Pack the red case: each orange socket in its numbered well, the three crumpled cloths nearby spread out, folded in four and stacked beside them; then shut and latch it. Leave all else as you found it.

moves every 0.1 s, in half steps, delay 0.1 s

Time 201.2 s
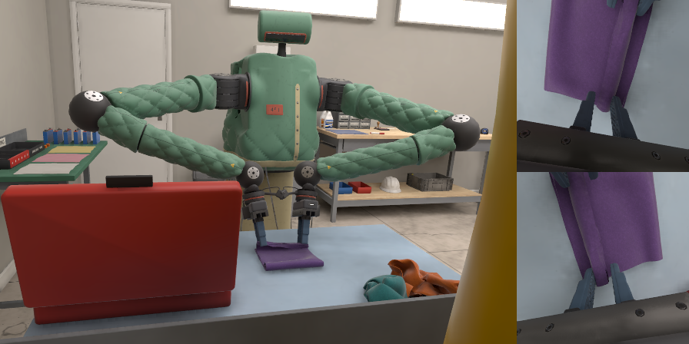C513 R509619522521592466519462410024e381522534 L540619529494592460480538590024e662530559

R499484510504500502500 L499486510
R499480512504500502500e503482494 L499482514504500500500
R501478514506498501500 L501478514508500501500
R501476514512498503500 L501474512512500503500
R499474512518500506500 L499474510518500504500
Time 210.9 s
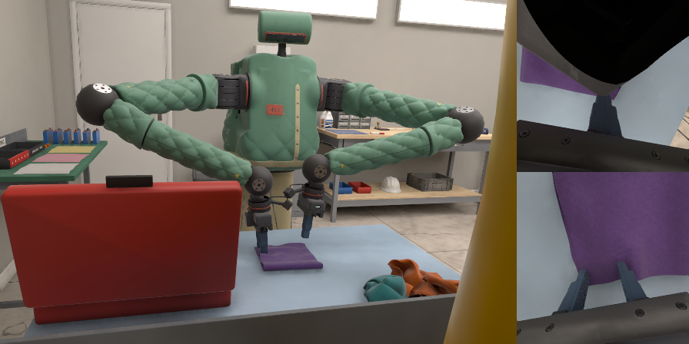C513 R509623523510600501521499402044e389517527 L541614530490599498478500598000e664524559

R502490500 L512488503
R504478500 L520480504
R504466500500500502500e509478493 L528474506500502500500
R506456497500500504500e511476491 L533468509
R508452495e509478493 L539464509
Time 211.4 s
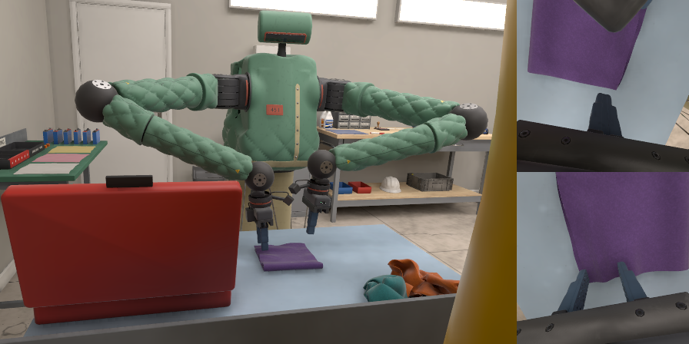C513 R509617522508600502521500402045e389512527 L547609531490599498479500598000e670520563

R511460487502500504500 L547466508500500502500
R516468479 L553464509
R525478472500498504500 L563466510500500502500
R529486466 L569466510500500504500e555478557
R532490461498500504500 L575466513
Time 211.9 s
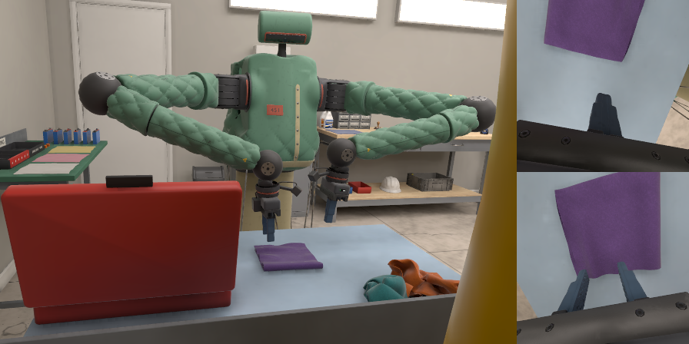C513 R514610515505600502522501402045e394508523 L563600533488599497479500598000e684514576

R532490461 L575464513500500502500
R532490461500500504500e547496472 L575464513500500504500
R532492461500500504500e551494472 L575464511
R534492461498500504500e548498474 L575466513500500502500
R532492461 L573466512500500502500
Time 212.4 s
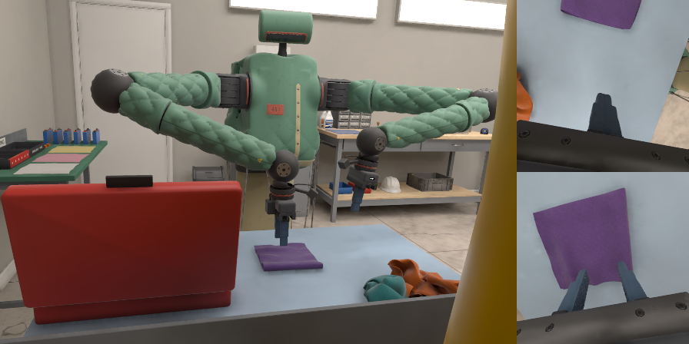C513 R523608504502600501522501402045e405506517 L583591535485599497479500598000e699508597

R527492464498500502500 L565468510500500504500
R521492470498500502500 L553472509
R516494479500500502500 L538480507
R507496487 L524488504500500500500
R503498494
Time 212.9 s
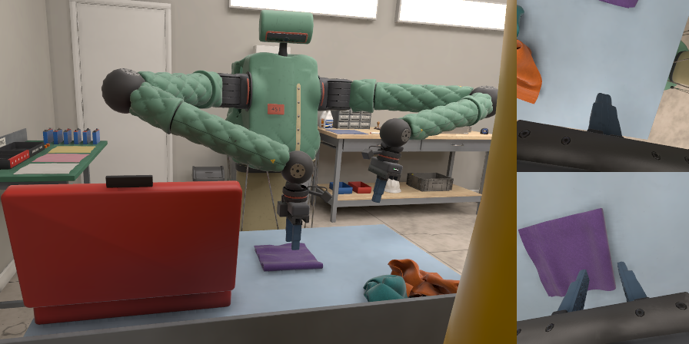C513 R529607496500600501522501402045e412506514 L597585537483598497479500598000e706506611

L500496502
R498498502
hold
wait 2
R496498502 L496498502
R494498501
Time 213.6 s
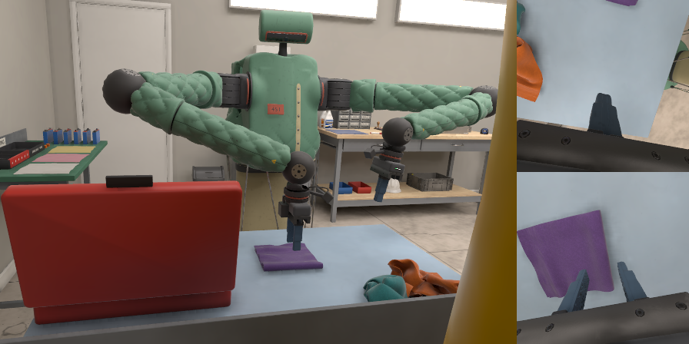C513 R529607496500600501522501402045e412506514 L597585537483598497479500598000e707506612

hold
hold
hold
R500504502500500500505e514502495 Le497502492
R500512504
R500522504504498502500
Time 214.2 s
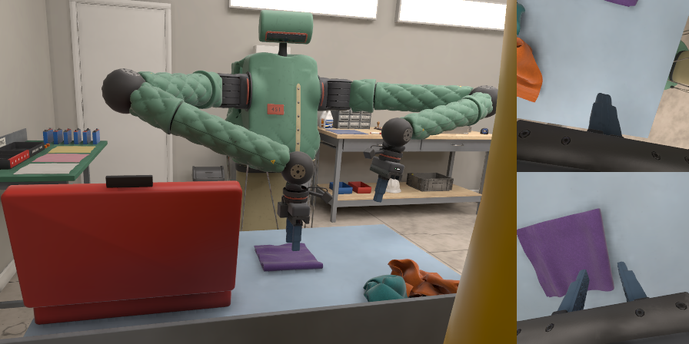C513 R529608496500600501522501402050e412506514 L597585537483598497479500598000e707506611

R501530506506498503500
R501540508506498501500
R499544508506498501500
R499540506504498500500
R501534506504498500500
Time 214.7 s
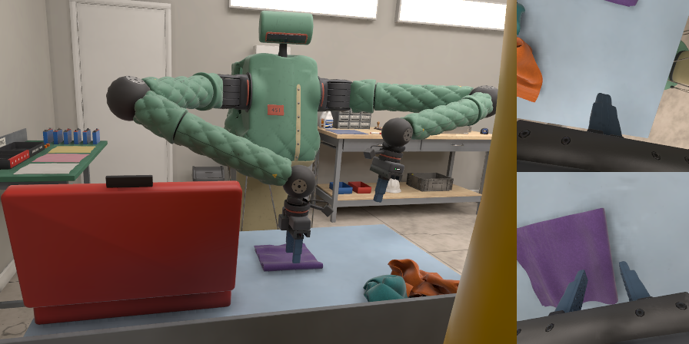C513 R529618497498600506524506403050e416513513 L597585537483598497479500598000e707506611

R500526502e519516494
R498518502
R498510502
R498506502
R498502502
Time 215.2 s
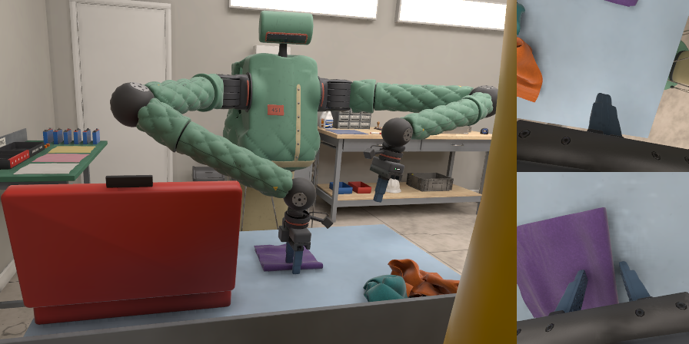C513 R530624498498600507524507403050e417515512 L597585537483598497479500598000e707506611

hold
L496498500
hold
R498502502502500500492
hold
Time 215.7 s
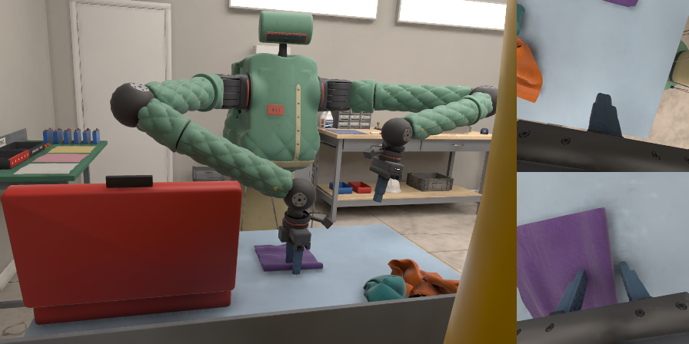C513 R530624498498600507524507403050e418515512 L597585537483598497479500598000e706506611

hold
R498502504500500500492
hold
R498500502500500500492
hold
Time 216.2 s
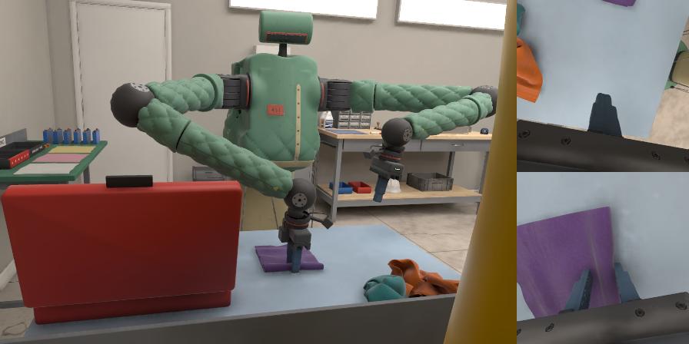C513 R530624498498600507524508403027e418515512 L597585537483598497479500598000e706506611

R498502502500500500492
hold
R498502504500500500492
hold
R498502502500500500494
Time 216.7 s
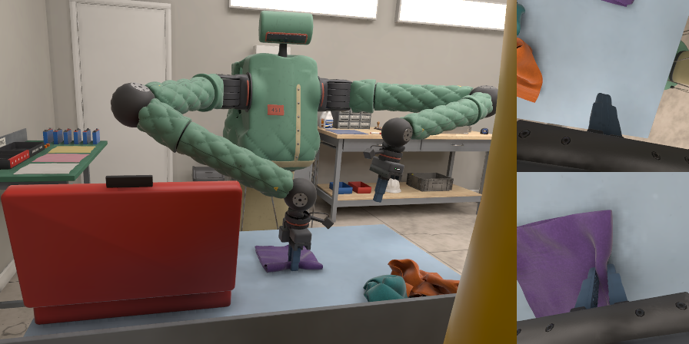C513 R530624498498600507524508403014e418515512 L597585537483598497479500598000e706506611

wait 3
R496504502500500500495
hold
hold
R495496506
R495488510
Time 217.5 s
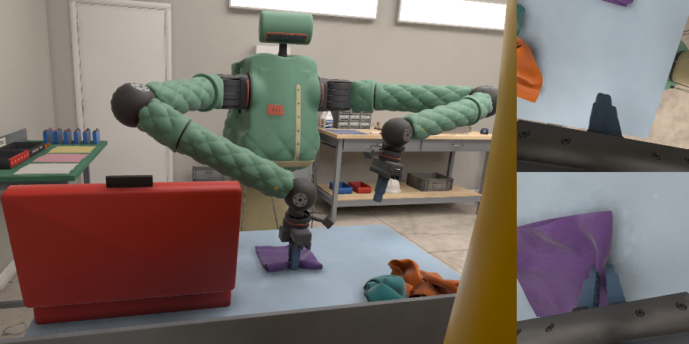C513 R530623498498600508524508403010e418515512 L597585537483598497479500598000e706506611

R495474516498498500492
R494460520
R492444519498502498500
R492434519498504498500e486468505
R489428513498508500500
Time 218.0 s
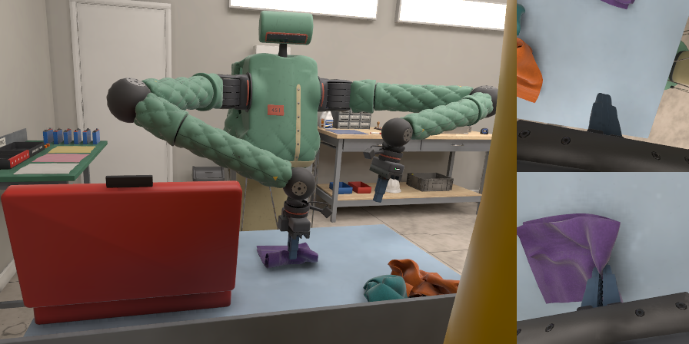C513 R529614501499600506524507403004e413509514 L597585537483598497479500598000e707506611

R488424505500514500500
R488426499502516500500
R487424491500520500500e483470509
R483436490500524500500e485470509
R481446488502526498500
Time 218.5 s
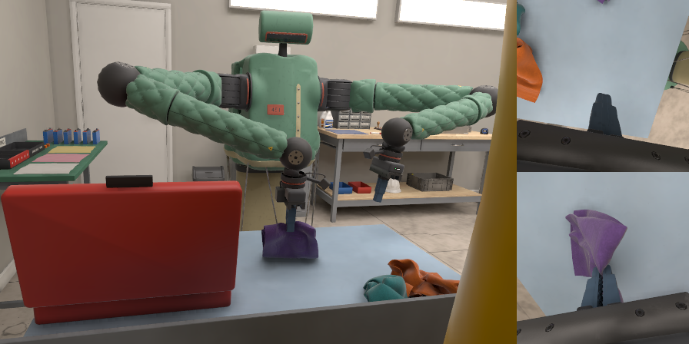C513 R526594501500600506509506401004e406499517 L596585537483598497479500598000e706506611

R477460486502530498500
R473480486502532498500
R471488483502534498500
R469494483502534498500
R469496483502536498500e481504510
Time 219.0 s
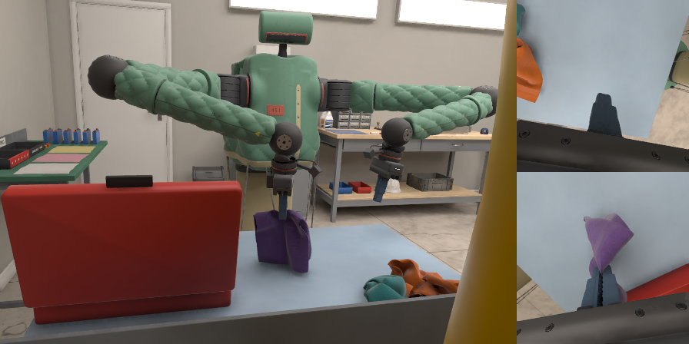C513 R519587497503600508480508402003e398498521 L596585537483598497479500598000e706506611

R469496483502538498500e481502510
R471494483502536498500e481506510
R471496483502536498500e481508510
R471496483502536498500e483506511
R469494483502536498500
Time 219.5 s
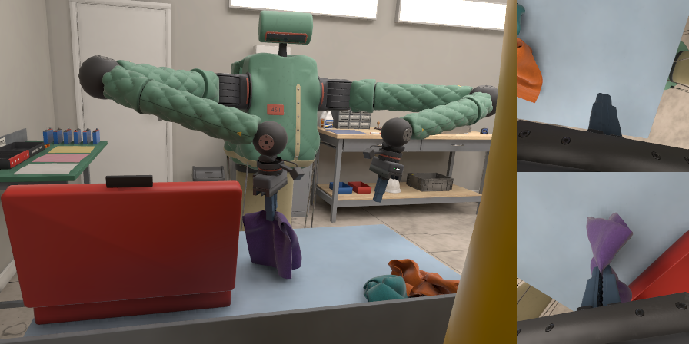C513 R511587491508599508446511417003e391498526 L596585537483598497479500598000e706506611

R469496483502536498500
R472494481502536498500
R472496481502536498500
R471494483502538498500
R471494483502536498500e487502509
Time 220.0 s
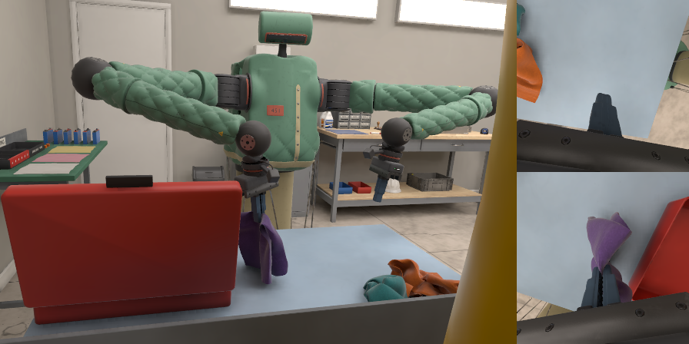C513 R504586486512599507423514437003e383499531 L596585537483598497479500598000e706506611

R471494483502536498500e487502509
R472496481502536498500e487504509
R471498483502534498500e491506507
R483496490500520498500
hold
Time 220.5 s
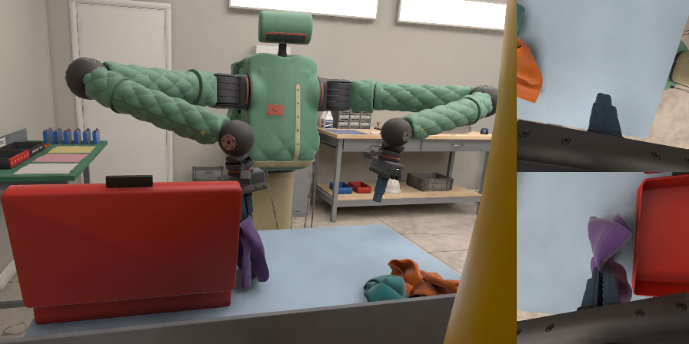C513 R496586481516599505408516465003e378499535 L596585537483598497479500598000e706506611

hold
hold
hold
hold
hold
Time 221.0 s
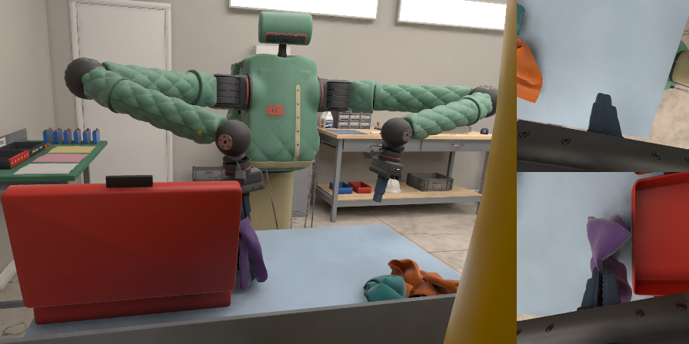C513 R496586481516599504407517466003e378499535 L596585537483598497479500598000e706506611

R502496502
hold
hold
hold
R484500497502510496500
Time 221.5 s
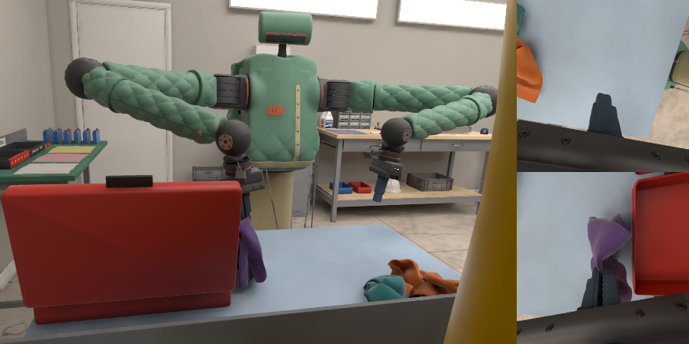C513 R496586481516599504408517466003e378499535 L596585537483598497479500598000e706506611

R467504489505520494500
R455510486505518490500
R453514488503510488500
R451520490501504486500e472520526
R451522490503502486500e474518524
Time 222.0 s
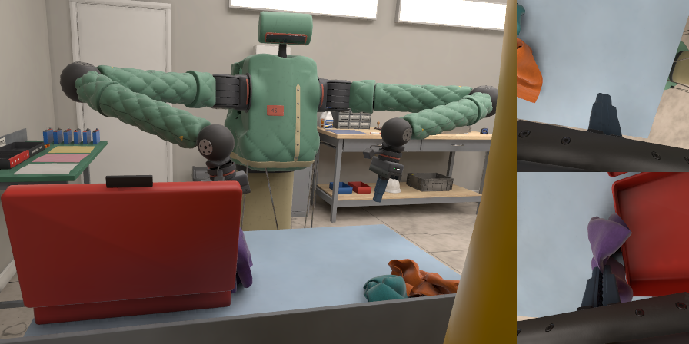C513 R487589478524597505406525477003e369504543 L596585537483598497479500598000e706506611

R453524490503500490500 L502498502
R455526490501500492500
R457528492501500492500
R461524493501500494500
R461526493500500496500
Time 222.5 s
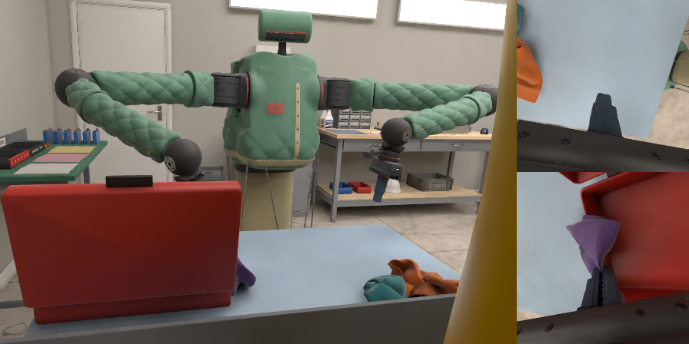C513 R474597475533594507409534478003e362508550 L596585537483598497479500598000e706505611

R459526492500500496500
R459526492
R461524493
R459524492500502504500e505506494
R459524492499502506500e505502494
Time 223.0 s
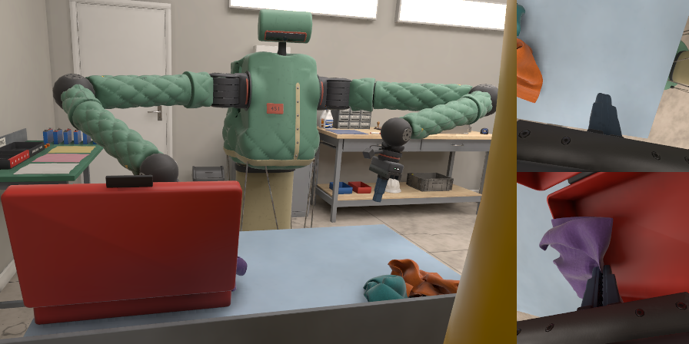C513 R461605472535593508409535478003e359511554 L596585537483598497479500598000e706505611

R461522491497500508500e509504489
R464522493497500510500
R466526495497500512500
R472526496497500512500
R474528496497500514500
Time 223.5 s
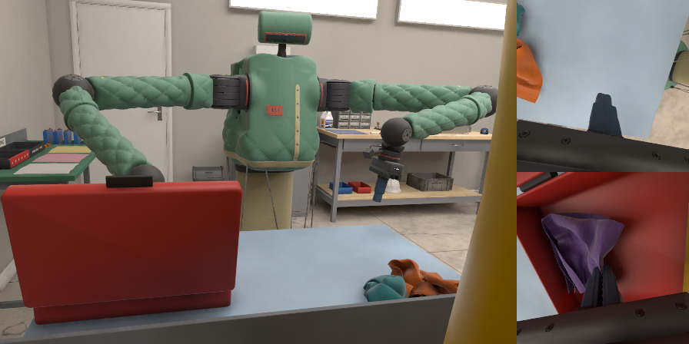C513 R452612469527596506407528477003e359512555 L596585537483598497479500598000e707506611

R476526496497500516500
R476524496496500518500
R474520496494502518500
R474516496495502516500
R476512496497500514500
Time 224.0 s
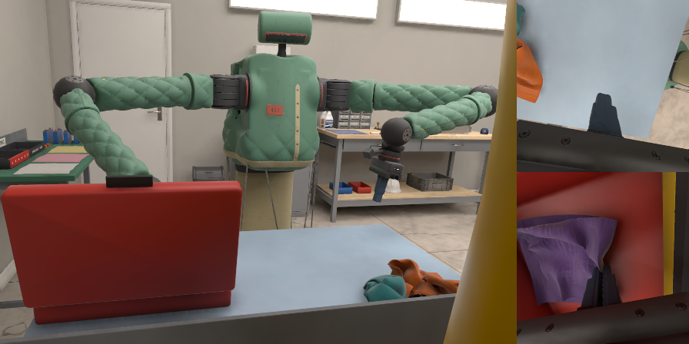C513 R444620467512599502403512477003e360512553 L596585537483598497479500598000e706506611

R482506498497500510500
R488504499499500506500
R494504501500500504500
hold
hold
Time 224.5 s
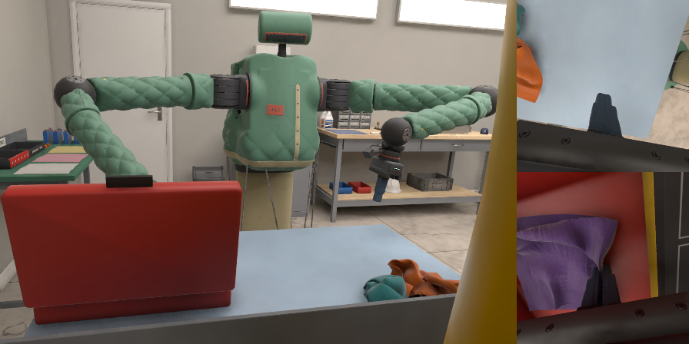C513 R442621467508600501403508477003e361512552 L596585537483598497479500598000e706506611

hold
R502496502 L502498502500500500540
R504490502e511494487 L502498502500500502500
R506480505e509490489 L502496504498500504500
R510468505 L504496504498500504500
R515456507 L505496507499500506500
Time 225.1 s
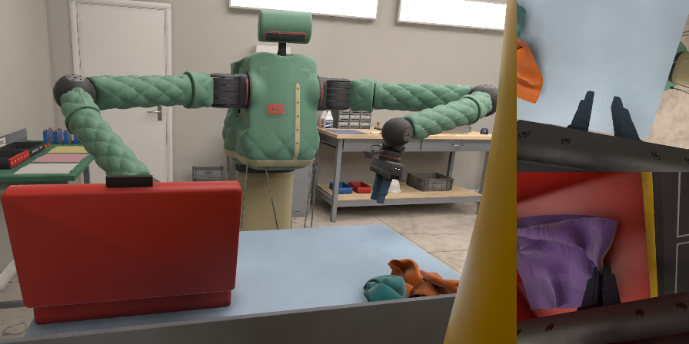C513 R442619467507600501403507477003e360511553 L596585537481598496479500598040e707506613

R520444506 L504494504497500508500
R519440508502502502500 L504496504497500508500
R519436508 L506496505497500510500
R520430506e509478491 L506496503497498512500
R520428506e507476493 L504494504497498512500
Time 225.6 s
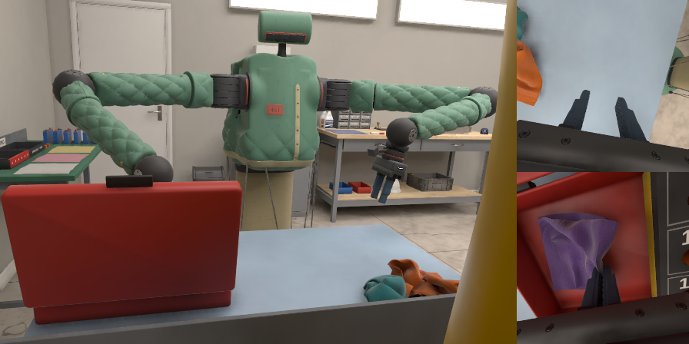C513 R448602468506600501403507477003e360506554 L597584537473596494479500598040e710508619

R517422508500500502500e509478489 L502494504495498512500e509504515
R515420509e507480493 L502494502495498514500
R513414507500500502500e509476491 L500492502495496516500
R511418507e511480489 L502496504495494516500
R513408507500500502500e511476489 L502494502492494517500
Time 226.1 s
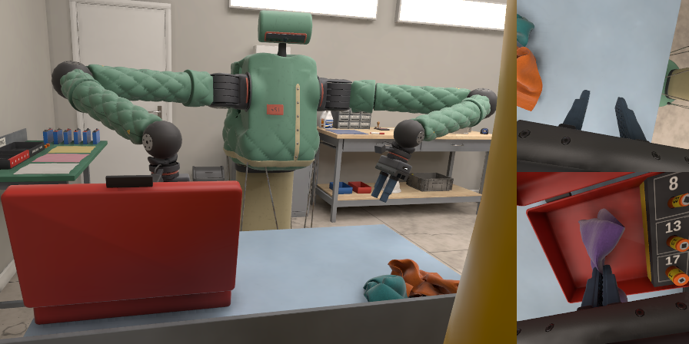C513 R451583469505600501403505477003e359500555 L597583538462592489476501597040e712510626

R511406507500500504500e511476489 L500494502490494519500
R511410507e513474487 L500492504492494519500
R511410507500500502500e513472489 L500492504492494517500
R509406507500500504500 L500492502492494517500
R509408507 L500494502492494519500
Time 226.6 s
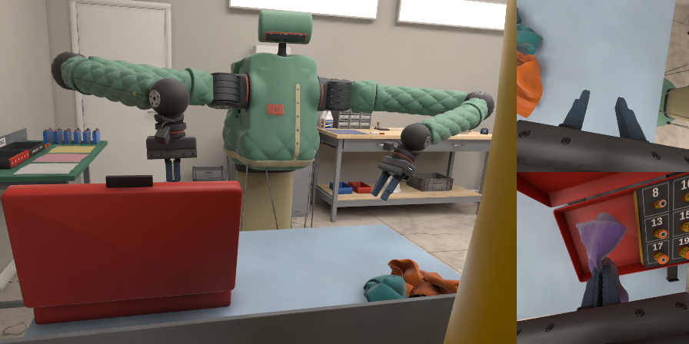C513 R454557471503600501403503477003e359493556 L597582538447583480470504595040e715513636

R509408507500500502500 L500492502492494519500
R511412507500500504500 L500492502492494517500
R515416509e520470482 L500492502492494517500
R521420510500500502500e522464482 L500494502492494517500
R531430515500498502500 L498494502492494517500
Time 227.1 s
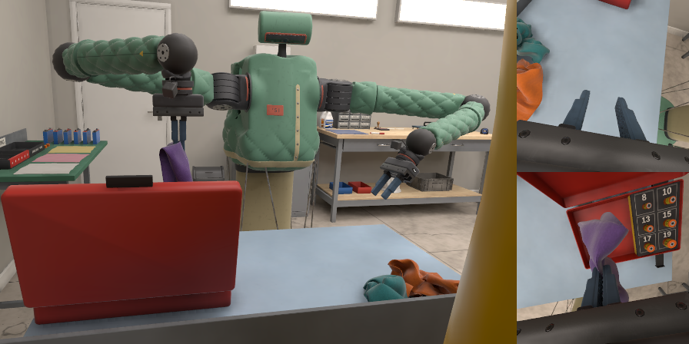C513 R458534472500600500403501477003e361485555 L597580538436571471463505593040e716516645

R543440518 L496494502492494517500
R554454521500498502500 L494492499492496517500
R566462526500496502500 L494494499493496515500
R572474528500496500500e544474462 L494494499493494515500
R580480531500496500500e546474460 L492494501493494515500
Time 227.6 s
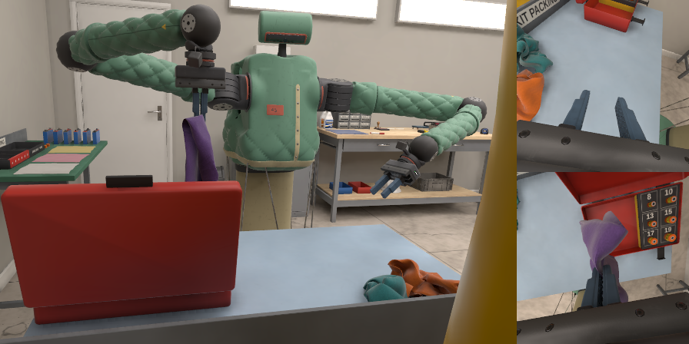C513 R471522477499600500403499475003e369478548 L596579537428560464459505591040e717519650

R583482533500496500500e552474456 L490492501495496516500
R583482533500496500500e554476457 L490494501495496516500
R582482531500496500500e556478457 L492494501493494513500
R582482531500494498500e558478459 L490494501493494513500
R580482531500494498500e560478459 L490492501495496516500
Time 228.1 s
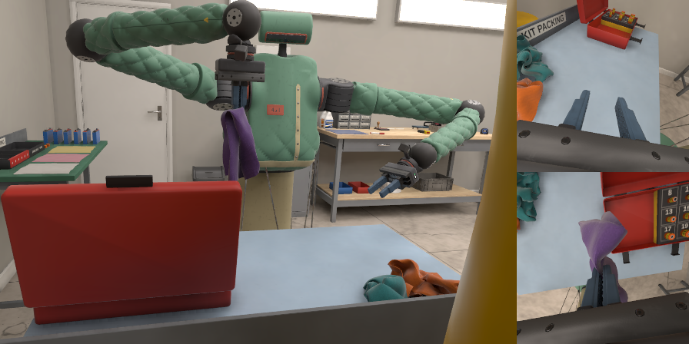C513 R494518485499600500404499471003e382471538 L594578537423547457454504589040e717522653

R578482531500496500500e562480459 L490494501495496516500
R579482533500496500500e568478460 L490494501493494513500
R581484533500496500500e568478462 L490494499493494513500
R582482531500496500500e572478462 L490492499493496515500
R578482531500494500500e571480464 L490492501495496516500
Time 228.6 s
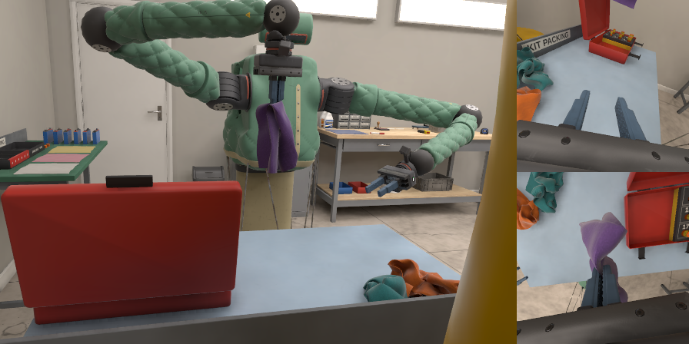C513 R519514494499600500406499466003e398464529 L592577536419532451449502586040e716529656

R572484528e567486468 L490494501495494514500
R564484526500496498500e563486473 L490492499495496512500
R552488523500496498500e554488479 L492494501495496510500
R541488518 L494494501495496508500
R525492512 L494496501
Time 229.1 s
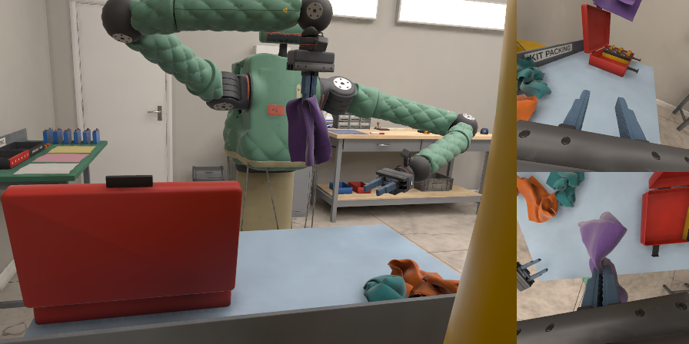C513 R535511500499600500407499463003e412459524 L591576536418522447446500584040e715537660

R515494509500498500500 L494496501498500502500
L496496500500500502500e494526499
L498498502e496520500
Le498508496
hold
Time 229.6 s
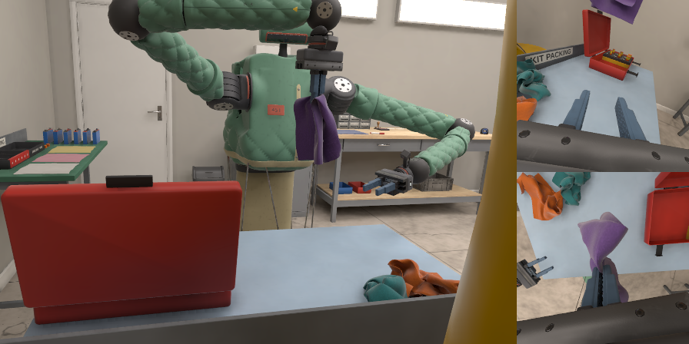C513 R538510501499600501407500462003e414458523 L590576536418520447446500584040e714540661

hold
hold
R496498502
hold
hold
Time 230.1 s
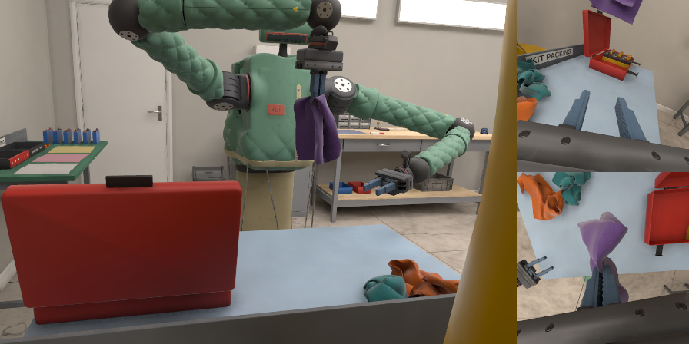C513 R538510501499600501407499462003e414459523 L590576536418520447446500584040e714540661

hold
hold
hold
hold
R496498502
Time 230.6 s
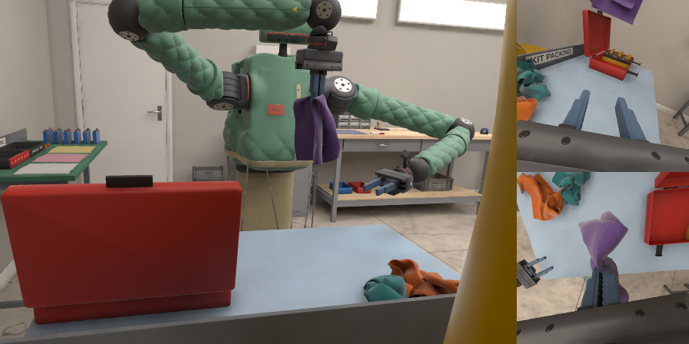C513 R538510501499600501407499462003e414458523 L590576536418520447446500584040e714540661

hold
hold
hold
hold
hold
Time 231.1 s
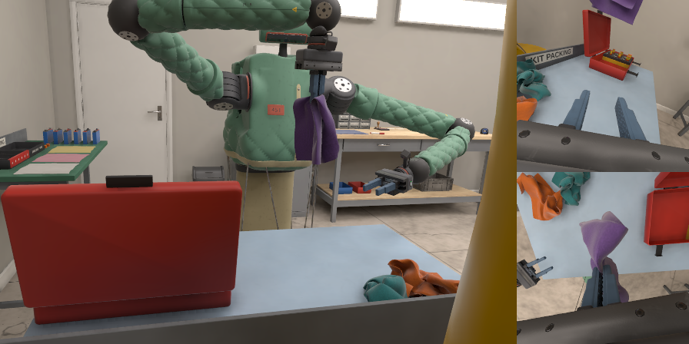C513 R538511501499600501407499462003e414459523 L590576536418520447446500584040e714540661

hold
hold
R496496502498502500500 L496496500498500500495
L494494499
R498498502500504500500 L492492497500498500495
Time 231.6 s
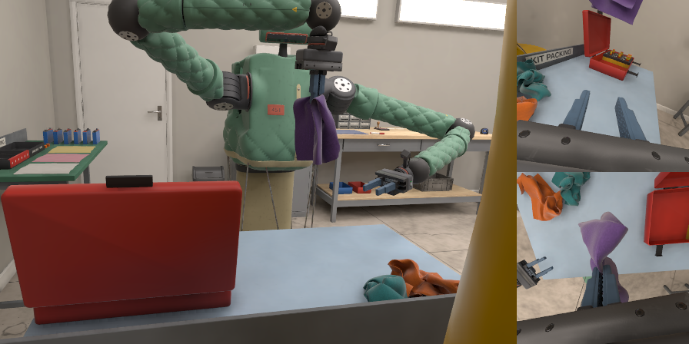C513 R538510501499600500407499463003e414458524 L590576536418519447446500584035e714540660

R498498500500508500500 L490490495e495514486
R498498498500510500500 L487488493498498502495e495516484
R496496498500512500500 L483486490498496502500e496512478
R496496496500516500500 L481482488498496502500
R496498496500518500500 L479480486498496502500
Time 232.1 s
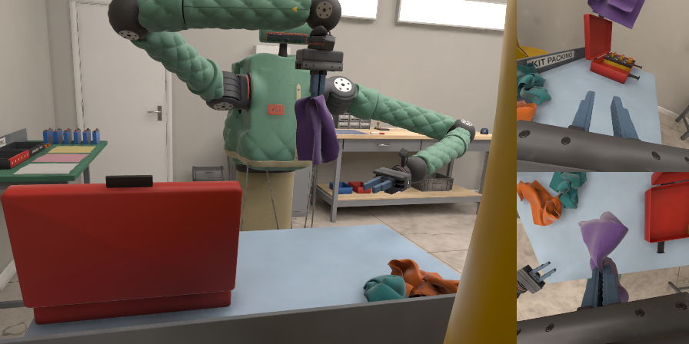C513 R538510500499600500404499472003e414458524 L587573533419518444443500582026e714541657

R498498496500520500500 L477476484498494502500
R498498496498520500500 L475476484498494502500
R496498496498522500500 L473476484498494502500
R496498496500522498500 L475476484498494502500
R497496494500522498500e510496497 L475474482498494502500
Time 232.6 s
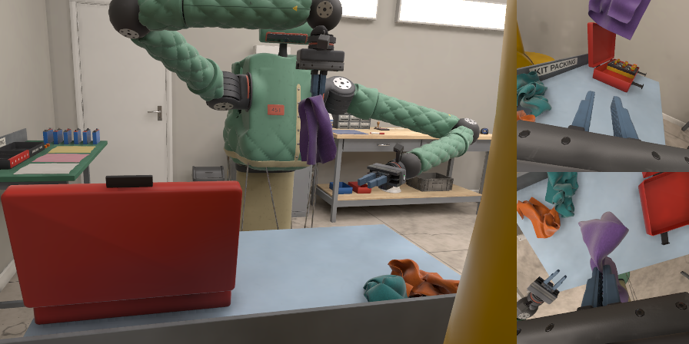C513 R538511498499600500400499491003e414457524 L581568529422515440439500579026e714537647

R497496494500522500500 L475476484498494500500
R499496494500524500500 L473476484498494502500
R499498494500522500500 L475476484498494502500
R498496496500522500500 L475476484498494502500
R496496496498522500500 L474474482498494502500
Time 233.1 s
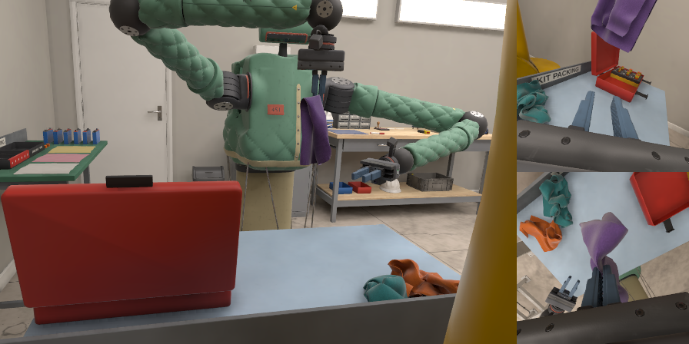C513 R539511496500600500401500512003e415455524 L576562523425512435435501576026e713529635

R496498496498522500500 L473476484498494502500
R497496494500522498500 L473476484498496502500
R499496494500522498500e512498497 L475476484498496502500
R498498496500524500500 L474474482498494502500
R496498496500522500500 L473476484498494502500
